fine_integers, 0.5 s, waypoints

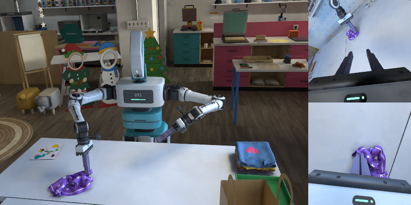R 633 -216 810, 16 6 -99, 99 -3 16, 3. L 509 180 956, 30 -80 -52, -85 2 -53, 51. Base. Camera 1928 373 1725, -92 -14 -35, -13 99 -4
63309,-21582,81041,21930,21357,2382,272,50950,18018,95619,14993,-20444,13669,5065,0,0,0

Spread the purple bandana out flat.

62327,-21288,89512,21617,21215,3269,421,50953,18045,95593,14995,-20446,13673,5065,1,2,2
